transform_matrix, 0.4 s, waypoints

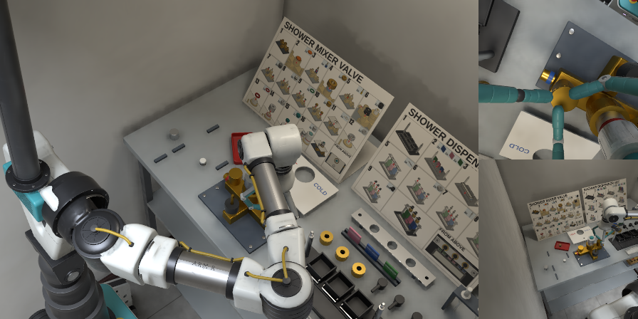R 489 -273 69, 0 0 -100, 8 100 0, 20, tips 0 -14 166, 19 11 166, -11 6 166. Camera -202 -833 1417, 43 44 -79, 75 -66 4
matrix: -0.997 0.078 -0.002 0.489 0.078 0.997 0.002 -0.273 0.002 0.002 -1.000 0.069; gripper: 0.020; thumb: 0.000 -0.014 0.166; index: 0.019 0.011 0.166; middle: -0.011 0.006 0.166

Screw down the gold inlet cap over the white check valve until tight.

matrix: -0.999 0.049 -0.001 0.490 0.049 0.999 -0.001 -0.279 0.001 -0.001 -1.000 0.066; gripper: 0.006; thumb: 0.000 -0.006 0.168; index: 0.013 0.007 0.167; middle: -0.004 0.002 0.168
